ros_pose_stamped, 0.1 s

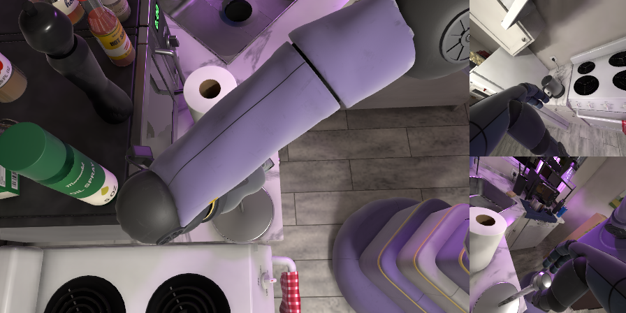R 383 -554 287, -1 -1 -100, -97 23 1, 42, tips 16 12 106, 26 69 107, 7 69 107. L 436 -49 511, 0 0 -100, -100 0 0, 83, tips 17 11 104, 26 -92 107, 7 -92 107. Camera 458 -449 800, -18 -25 -95, -69 72 -5
right_pose: {position: {x: 0.3825, y: -0.5539, z: 0.2870}, orientation: {x: 0.620, y: -0.785, z: -0.002, w: 0.007}}
right_gripper: {position: 0.0421}
right_thumb: {thumb_x: 0.0164, thumb_y: 0.0115, thumb_z: 0.1058}
right_index: {index_x: 0.0263, index_y: 0.0693, index_z: 0.1069}
right_middle: {middle_x: 0.0072, middle_y: 0.0693, middle_z: 0.1068}
left_pose: {position: {x: 0.4358, y: -0.0493, z: 0.5110}, orientation: {x: 0.708, y: -0.706, z: -0.001, w: 0.000}}
left_gripper: {position: 0.0826}
left_thumb: {thumb_x: 0.0167, thumb_y: 0.0108, thumb_z: 0.1042}
left_index: {index_x: 0.0263, index_y: -0.0917, index_z: 0.1066}
left_middle: {middle_x: 0.0072, middle_y: -0.0917, middle_z: 0.1066}

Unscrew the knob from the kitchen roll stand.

right_pose: {position: {x: 0.3823, y: -0.5542, z: 0.2843}, orientation: {x: 0.601, y: -0.799, z: 0.000, w: 0.005}}
right_thumb: {thumb_x: 0.0163, thumb_y: 0.0114, thumb_z: 0.1058}
right_index: {index_x: 0.0263, index_y: 0.0692, index_z: 0.1069}
right_middle: {middle_x: 0.0072, middle_y: 0.0686, middle_z: 0.1064}
left_pose: {position: {x: 0.4359, y: -0.0493, z: 0.5109}, orientation: {x: 0.708, y: -0.706, z: -0.001, w: 0.000}}
